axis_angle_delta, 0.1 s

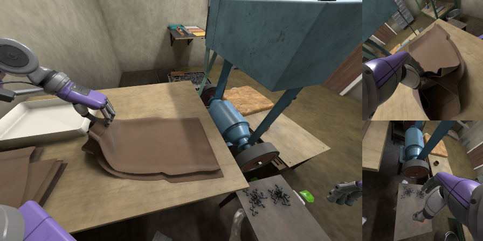R 373 -285 75, -26 -4 -97, 96 14 -26, 69, tips 15 4 124, 21 89 125, 4 89 126, -12 90 122. L 319 398 114, -6 7 -100, -61 79 9, 0, tips 17 -47 121, 21 -62 126, 4 -59 124, -13 -56 122. Base. Head 26 46. Camera 185 35 412, 63 30 -72, 43 -90 0

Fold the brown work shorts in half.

right gripper: 6.9; thumb: 0.0 0.0 0.0; ring: 0.0 0.0 0.0
left position: 0.5 -0.7 1.2; rotation: 0.72 0.70 0.00 1.6; thumb: 0.1 -1.9 -1.0; index: -0.1 1.9 -0.7; middle: 0.0 0.6 -0.3; ring: 0.0 -0.1 0.0
base: 0.0 0.0 0.0
